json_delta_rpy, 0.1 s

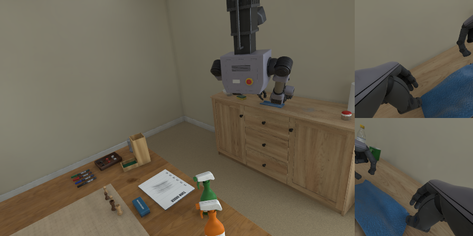R 684 -100 899, 22 27 -94, 97 2 23, 25, tips 15 27 124, 22 67 125, 5 67 126, -11 40 66, -27 38 59. L 728 102 898, 29 -29 -91, -89 28 -37, 24, tips 15 -27 125, 22 -66 125, 5 -67 125, -11 -40 66, -27 -37 60. Base. Camera -1476 -556 1737, 71 59 -39, 58 -80 -16

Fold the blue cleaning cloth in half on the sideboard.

{"right": {"position": {"x": -5.2, "y": -6.7, "z": 8.8}, "rotation": {"roll": 1.1, "pitch": 1.8, "yaw": -0.3}, "grip": 0.30}, "left": {"position": {"x": -2.0, "y": 8.4, "z": 8.6}, "rotation": {"roll": -0.7, "pitch": 3.3, "yaw": 0.5}, "grip": 0.29, "thumb": {"thumb_x": 0.0, "thumb_y": 1.2, "thumb_z": 0.0}, "index": {"index_x": 0.2, "index_y": -1.1, "index_z": 0.0}, "middle": {"middle_x": 0.0, "middle_y": -1.5, "middle_z": 0.0}}}
